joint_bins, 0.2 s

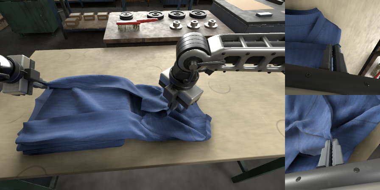R joints 89 36 -96 117 -99 84 134, 387 -99 898, 11 1 -99, -79 -61 -9, 3. L joints 106 78 -117 114 -114 56 139, 473 367 908, 50 2 -87, 86 8 50, 5. Torso joints 384. Base. Head 0 49. Camera 118 0 1255, 66 0 -75, 0 -100 0

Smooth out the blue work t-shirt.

127 127 124 129 125 124 130 2 126 132 127 132 123 126 130 14 128 128 128 128 128 128
